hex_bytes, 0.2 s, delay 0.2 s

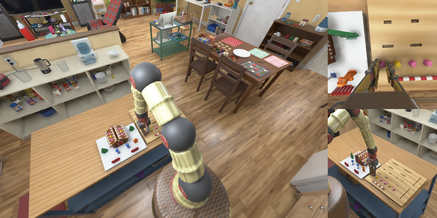R -145 949 505, 0 100 0, 85 0 53, 19. Base. Camera 1850, 0 78 62, 100 0 0

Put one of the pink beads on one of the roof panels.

81A7AB68778D7F87FFFFF800800800
